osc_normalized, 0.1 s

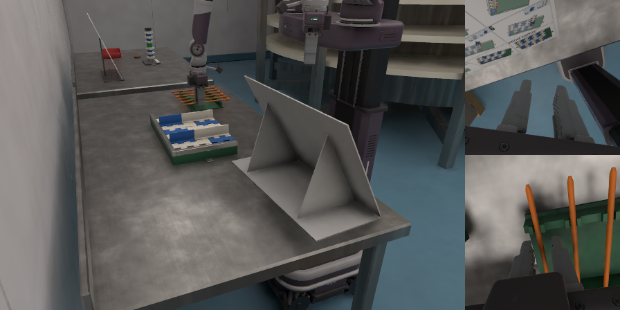R 424 -302 36, -1 0 -100, 0 -100 0, 25. L 269 257 312, -1 -1 -100, -49 -87 1, 30. Base. Camera 857 1133 520, -34 -83 -44, -93 38 0

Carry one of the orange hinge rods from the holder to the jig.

[0.004, -0.003, -0.001, 0.000, 0.000, 0.000, 0.48, 0.000, 0.000, 0.000, 0.000, 0.000, 0.000, 0.37, 0.000, 0.000, 0.000]
